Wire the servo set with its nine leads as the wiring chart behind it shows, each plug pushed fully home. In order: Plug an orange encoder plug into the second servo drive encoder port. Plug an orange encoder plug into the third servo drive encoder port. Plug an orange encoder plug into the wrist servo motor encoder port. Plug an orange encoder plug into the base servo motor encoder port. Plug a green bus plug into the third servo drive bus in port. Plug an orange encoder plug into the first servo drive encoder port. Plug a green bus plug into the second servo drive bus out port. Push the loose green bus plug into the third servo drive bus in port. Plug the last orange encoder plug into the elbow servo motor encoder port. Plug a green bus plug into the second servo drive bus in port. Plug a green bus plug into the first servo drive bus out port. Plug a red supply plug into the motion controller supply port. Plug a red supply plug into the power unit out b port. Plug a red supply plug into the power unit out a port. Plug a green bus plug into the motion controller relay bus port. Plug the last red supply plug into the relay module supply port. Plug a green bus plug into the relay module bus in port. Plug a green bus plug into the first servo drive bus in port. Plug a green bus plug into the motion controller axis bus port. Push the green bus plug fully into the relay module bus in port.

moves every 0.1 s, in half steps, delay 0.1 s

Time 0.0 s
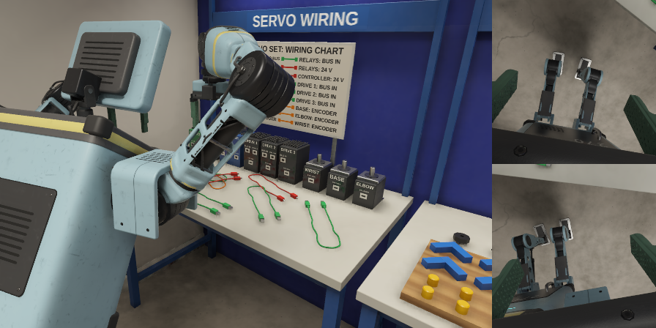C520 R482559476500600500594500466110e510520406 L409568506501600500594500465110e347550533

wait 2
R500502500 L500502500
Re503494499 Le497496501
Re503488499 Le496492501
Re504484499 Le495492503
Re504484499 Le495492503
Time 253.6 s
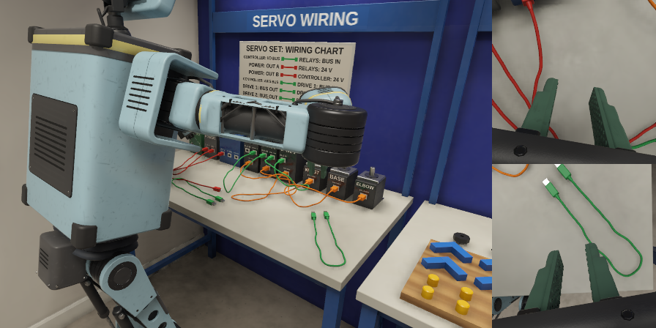C520 R556591474516595527586500448025e539536382 L452615605548586515529501404034e353543586

L529512375500550500500
L527510378500550500500
L526510376498550499500
L525512378498550499500
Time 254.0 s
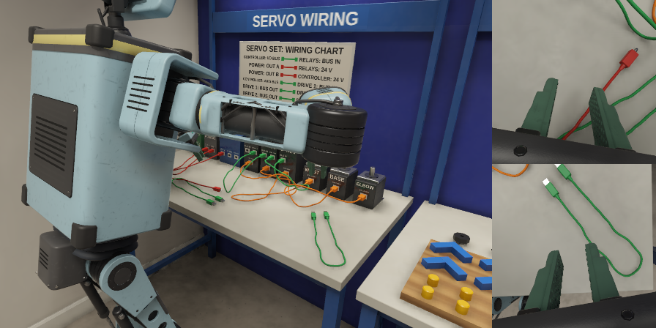C520 R556591474516595527586500448025e539536382 L458617577550587496491501400034e358544586

L525512378500550500500e560508503
L524510377500550500500e569506502
L523510379500548500500e573510497
L520526393500542500500
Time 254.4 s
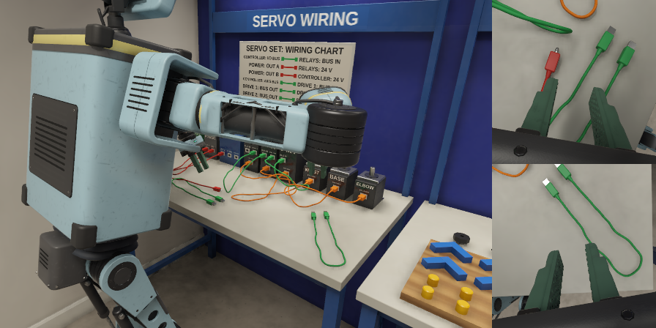C520 R556591474516595527586500448025e539536382 L464620550545587478454501411034e371546587

L520542414500534500500
L514554446497520501500
L509552478498508499500
L504536495
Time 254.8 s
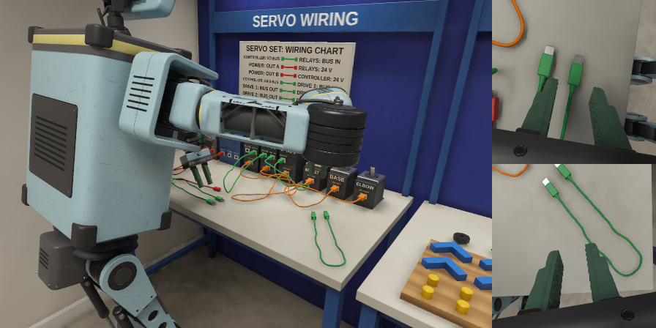C520 R556591474516595527586500448025e539536382 L468628531537587467433500426034e384553584

L501514498
hold
hold
L506514494500496500500
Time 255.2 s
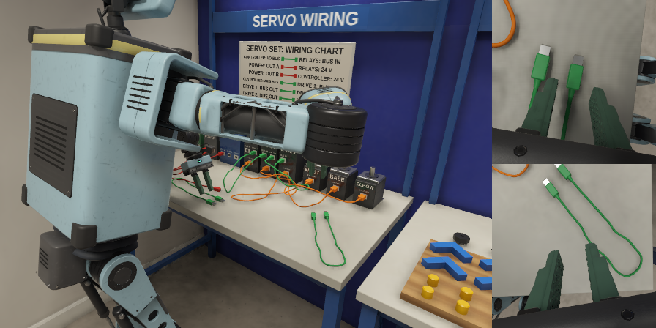C520 R556591474516595527586500448025e539536382 L469633530537587467433501426034e386556583

L513530487
L513534487500498500500
L509528492
L503518497
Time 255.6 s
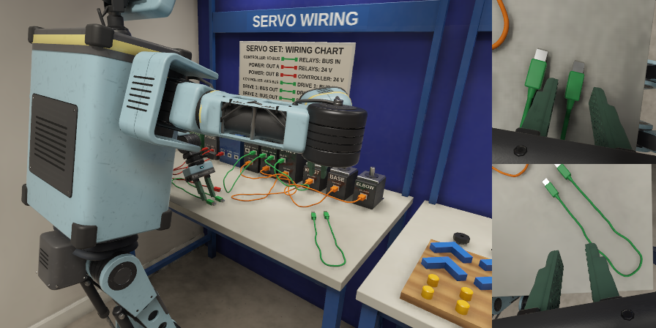C520 R556591474516595527586500448025e539536382 L471638528538586467434500425034e388560582

L500510500
hold
hold
L500500500500500500466
